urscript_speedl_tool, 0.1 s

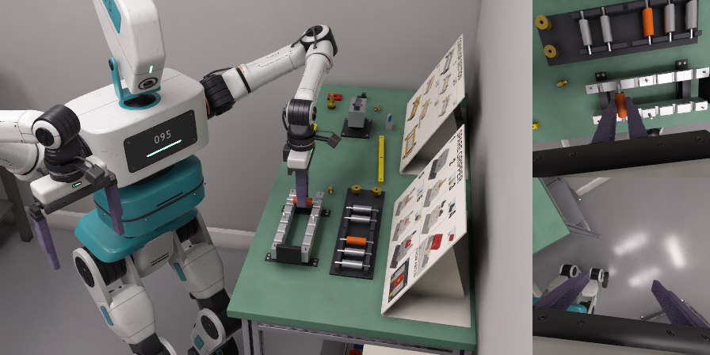R -379 811 973, 0 100 0, -74 0 -67, 128. L 48 1033 1390, 0 100 0, -22 0 -97, 18. Base. Camera 1956, -3 57 82, 100 5 0

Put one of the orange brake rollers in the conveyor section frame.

speedl(in_tool([0.000, 0.000, 0.000, 0.00, 0.00, 0.00]), a=5) # right
rq_move(0) # right
speedl(in_tool([0.005, 0.000, 0.054, -0.05, 0.03, -0.01]), a=5) # left
rq_move(255) # left
set_base([0.000, 0.000, 0.00])
